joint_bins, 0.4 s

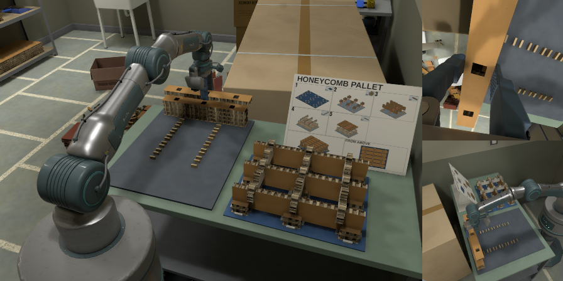R joints 10 65 40 0 73 -92, 789 -131 141, 4 -1 -100, -99 13 -4, 52. Torso joints 186. Base. Camera -500 -481 872, 79 20 -58, 22 -98 -5

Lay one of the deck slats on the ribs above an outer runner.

148 95 165 129 123 108 130 128 128 128 128
